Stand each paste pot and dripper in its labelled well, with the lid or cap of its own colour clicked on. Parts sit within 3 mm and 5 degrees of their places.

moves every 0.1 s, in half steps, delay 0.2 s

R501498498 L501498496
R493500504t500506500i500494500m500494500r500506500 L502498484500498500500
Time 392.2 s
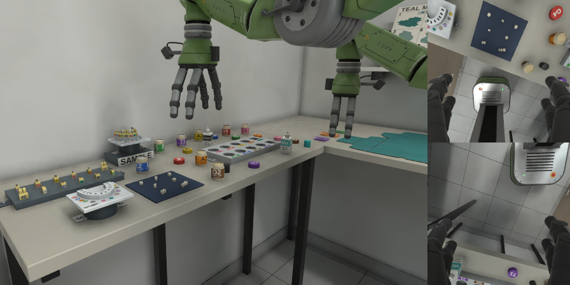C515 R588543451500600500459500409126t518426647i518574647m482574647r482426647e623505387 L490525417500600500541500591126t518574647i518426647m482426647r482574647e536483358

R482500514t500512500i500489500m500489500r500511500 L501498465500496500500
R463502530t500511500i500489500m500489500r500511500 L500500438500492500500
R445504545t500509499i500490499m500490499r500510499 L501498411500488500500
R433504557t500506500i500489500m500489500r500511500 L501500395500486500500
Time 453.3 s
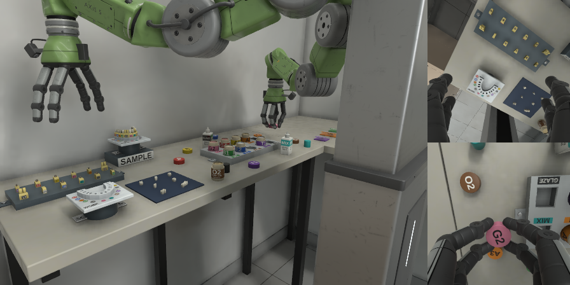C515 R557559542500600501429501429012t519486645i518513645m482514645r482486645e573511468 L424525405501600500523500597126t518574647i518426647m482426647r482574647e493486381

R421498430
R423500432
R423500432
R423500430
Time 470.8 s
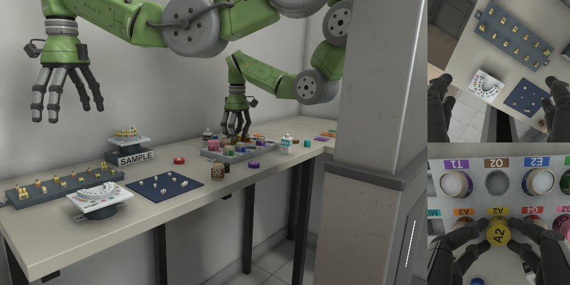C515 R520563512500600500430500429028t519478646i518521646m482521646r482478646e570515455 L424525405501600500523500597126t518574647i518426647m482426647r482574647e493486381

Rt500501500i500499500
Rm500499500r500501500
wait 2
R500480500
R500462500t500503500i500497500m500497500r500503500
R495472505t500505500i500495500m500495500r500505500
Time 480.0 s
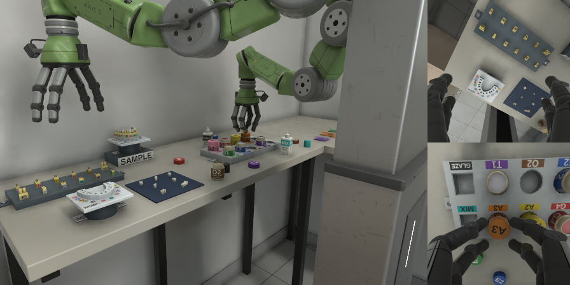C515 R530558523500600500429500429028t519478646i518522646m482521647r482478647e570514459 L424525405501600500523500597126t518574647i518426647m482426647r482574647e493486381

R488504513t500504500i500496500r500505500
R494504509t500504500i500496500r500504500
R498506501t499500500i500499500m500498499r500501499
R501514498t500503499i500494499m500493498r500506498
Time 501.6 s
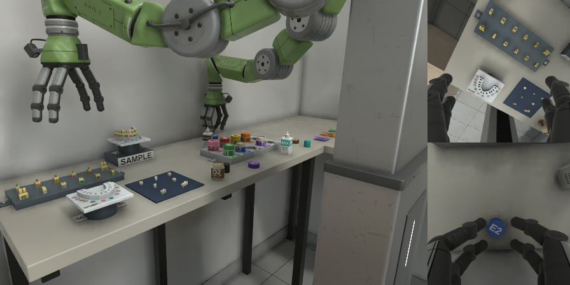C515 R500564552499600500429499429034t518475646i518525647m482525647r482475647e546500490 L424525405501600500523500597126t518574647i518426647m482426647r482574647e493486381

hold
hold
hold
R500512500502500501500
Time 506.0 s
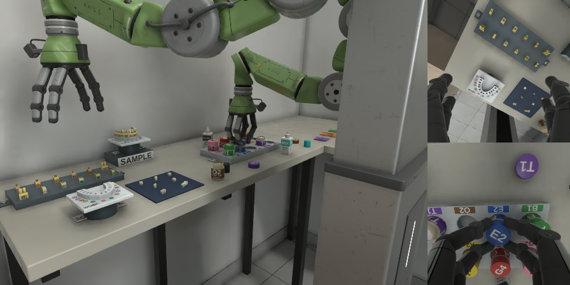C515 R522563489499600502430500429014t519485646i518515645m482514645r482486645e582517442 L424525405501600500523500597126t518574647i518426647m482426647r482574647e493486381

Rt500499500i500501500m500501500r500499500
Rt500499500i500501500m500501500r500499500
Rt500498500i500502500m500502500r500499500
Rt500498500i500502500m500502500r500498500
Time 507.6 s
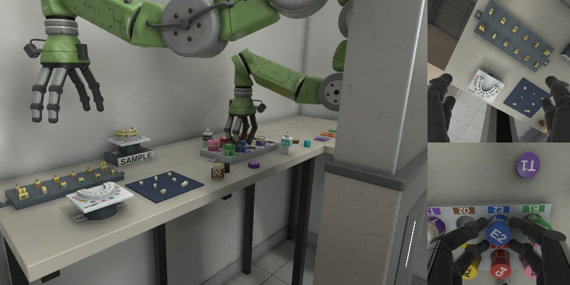C515 R522563490498600502430500429029t519477647i518522647m482522646r482478646e582517442 L424525405501600500523500597126t518574647i518426647m482426647r482574647e493486381

R495472505t500505500i500495500m500495500r500504500
R492492508t500505500i500495500r500504500
R489502511t500505500i500495500m500495500r500504500
R489504511t500504500i500495500m500495500r500504500
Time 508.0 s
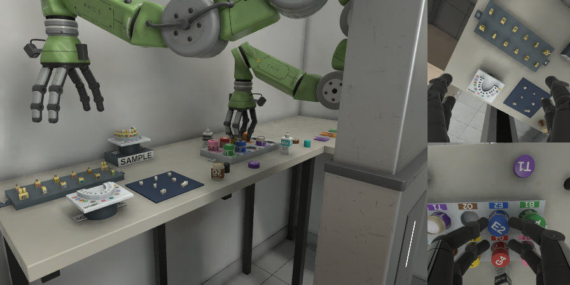C515 R522558490498600502430500429024t519480647i518520647m482521646r482479646e581516443 L424525405501600500523500597126t518574647i518426647m482426647r482574647e493486381

R494504509r500504500
R497506503t500503499i500496499m500497499r500503499
R501514498t499506498i500491497m500492497r500508497
R502522499t499500500i500501500m500499500r500501500
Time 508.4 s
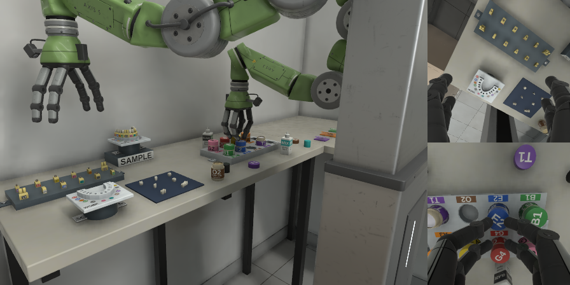C515 R519559493499600502430500429013t519485647i518515647m482515647r482484646e578516445 L424525405501600500523500597126t518574647i518426647m482426647r482574647e493486381

R504526499m500501501r500500501
R504528499t500496502i500506503
R505528497t500494503i500506503
Rt500497502i500502502m500497499r500503499
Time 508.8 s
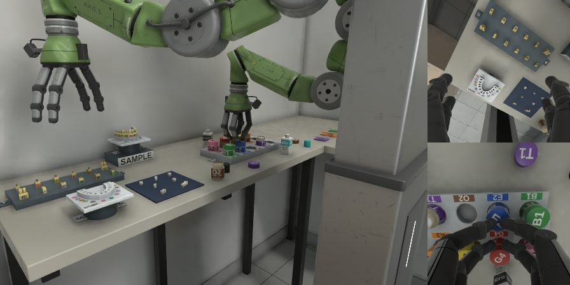C515 R519560493498600502430500429004t518490644i518510644m482512646r482487646e578517446 L424525405501600500523500597126t518574647i518426647m482426647r482574647e493486381

Rt500501501i500497500m500492497r500508497
Rt500504500i500493498m500487495r500512495
R507524498m500490496
R505506497t500501501i500497500m500498499r500502499
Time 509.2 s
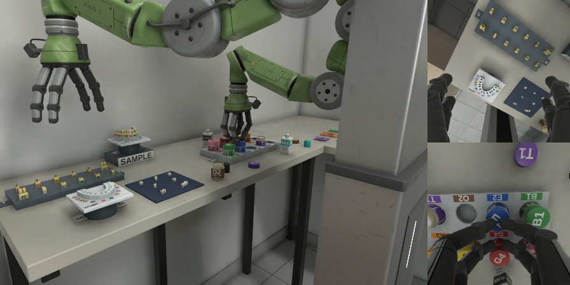C515 R518561493499600502430501429004t518490643i518509644m482510645r482489645e578517446 L424525405500600500523500597126t518574647i518426647m482426647r482574647e493486381

R503486495t500494503i500507503m500506502r500495502
R500470494t500485504i500517504m500517503r500484503
R497460489t500484503i500518503m500518503r500483503
R483460469t500489501
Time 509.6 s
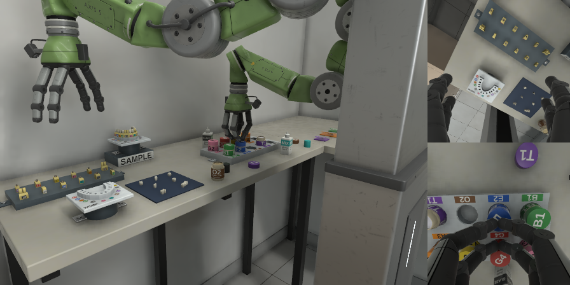C515 R519560493499600501430501429000t518491644i518507644m482507644r482492644e578517446 L424525405501600500523500597126t518574647i518426647m482426647r482574647e493486381

R469466444
R458478431498500499500
R452486423
R449490420
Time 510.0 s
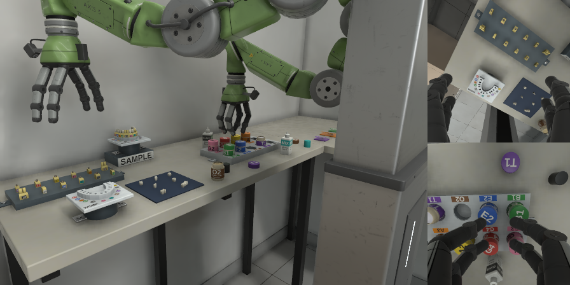C515 R515552486499600502430501429033t518475647i518524647m482524647r482476647e577515446 L424525405501600500523500597126t518574647i518426647m482426647r482574647e493486381

R449492420498500499500
R452492423496500499500
R457490429
R467492444
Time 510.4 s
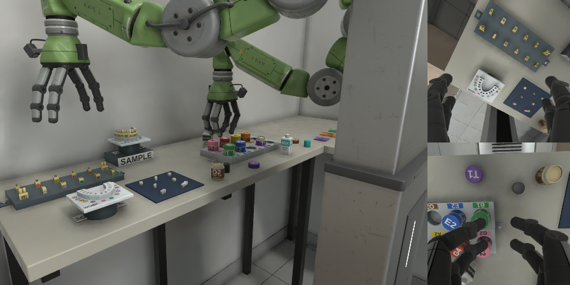C515 R504550469500600502430501429034t518475646i518525647m482525647r482476647e573514447 L424525405501600500523500597126t518574647i518426647m482426647r482574647e493486381

R479496461
R491498481
hold
R502498501
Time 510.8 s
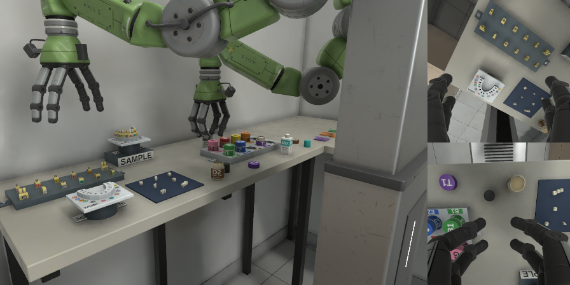C515 R496549457500600501429501429034t518475646i518525647m482525647r482476647e567514447 L424525405501600500523500597126t518574647i518426647m482426647r482574647e493486381

hold
B499500500
B491504500
B478511500
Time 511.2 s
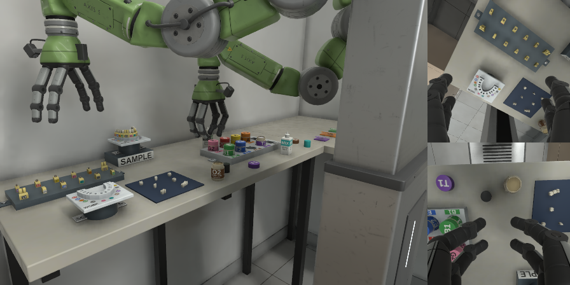C515 R495548456500600500430500429034t518475646i518525647m482525647r482476647e567514447 L424525405501600500523500597126t518574647i518426647m482426647r482574647e493486381

R506498493500500500500 B466517499
R506494485 B462518499
B468515499
B482509500
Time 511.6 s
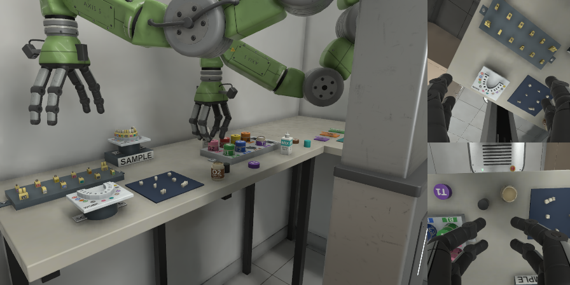C515 R498549450500600499429499429034t518475646i518525647m482525647r482476647e571514439 L426526399501600499523501597126t518574647i518426647m482426647r482574647e496486372

hold
hold
hold
hold
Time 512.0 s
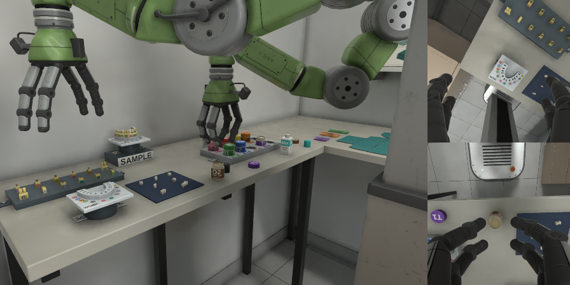C515 R503547435499600501429500429034t518475646i518525647m482525647r482476647e573514429 L431524384500600501523499597126t518574647i518426647m482426647r482574647e499486363

hold
hold
hold
hold
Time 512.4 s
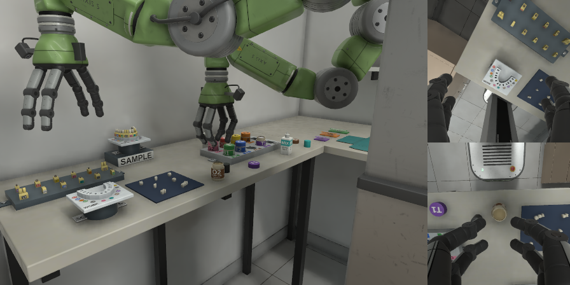C515 R501549441500600499429500429034t518475646i518525647m482525647r482476647e573514430 L429526390501600499523501597126t518574647i518426647m482426647r482574647e499486364

hold
R498504508 L498500508
R500518508
R500534506
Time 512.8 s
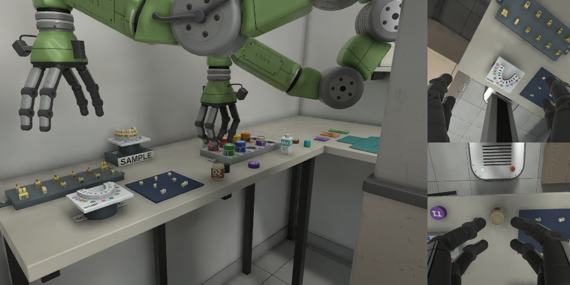C515 R502548438500600500429500429034t518475646i518525647m482525647r482476647e573514430 L430525387500600500523500597126t518574647i518426647m482426647r482574647e499486364

R501544502
R502544499
R502528499
hold
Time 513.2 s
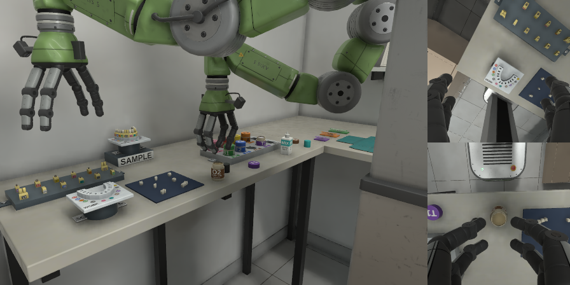C515 R501555440500600500429500429034t518475646i518525647m482525647r482476647e574517430 L430525388501600500523500597126t518574647i518426647m482426647r482574647e499486364

hold
hold
hold
hold
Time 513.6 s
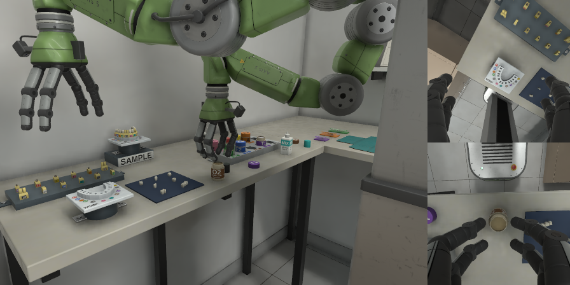C515 R501559440500600500429500429034t518475646i518525647m482525647r482476647e575518430 L430525387501600500523500597126t518574647i518426647m482426647r482574647e499486364

hold
R504500499
hold
hold
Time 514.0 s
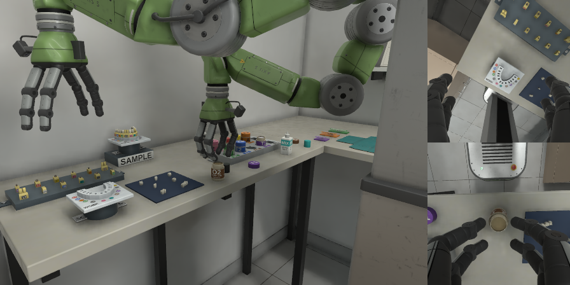C515 R502559440500600500429500429034t518475646i518525647m482525647r482476647e575518430 L430525387501600500523500597126t518574647i518426647m482426647r482574647e499486364

hold
R505502495
R508508494
R508518494
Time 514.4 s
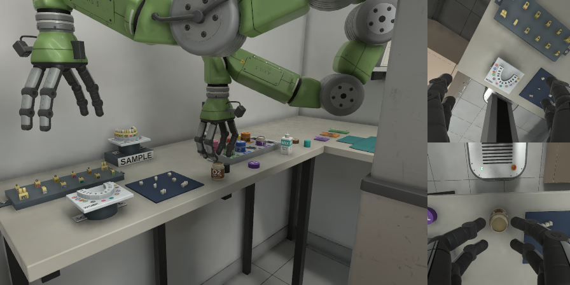C515 R502559440500600500429500429034t518475646i518525647m482525647r482476647e575518430 L430525388501600500523500597126t518574647i518426647m482426647r482574647e499486364

R505526497t500502500i500497500m500496500r500503500
R502532499t500508500i500491500m500491500r500509500
R502534501t500512500i500488500m500487500r500513500
R502524501t500511500i500489500m500494500r500506500
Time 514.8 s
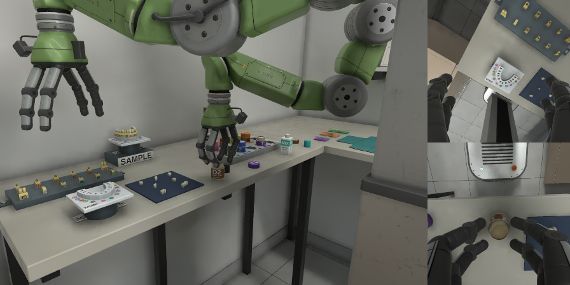C515 R503563439500600500429500429032t518476646i518524647m482523647r482477647e577518429 L430525387501600500523500597126t518574647i518426647m482426647r482574647e499486364

R502512501t500505500i500494499m500499499r500506499
R502506499t500502498i500494497m500494497r500506497
Rt500507496i500487494m500486494r500514494
Rt500512494i500481491m500479491r500520491
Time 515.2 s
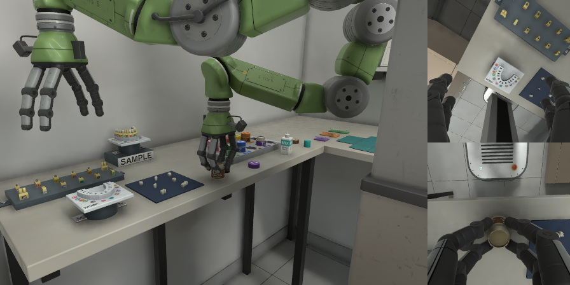C515 R503568439500600500429500429015t519485647i518516647m482516647r482485647e578519429 L430525387501600500523500597126t518574647i518426647m482426647r482574647e499486364

Rt500513495i500481492
R504498499m500482493
R504482501
R505462505t499509496i500484493m500485494r500516493 L504498499
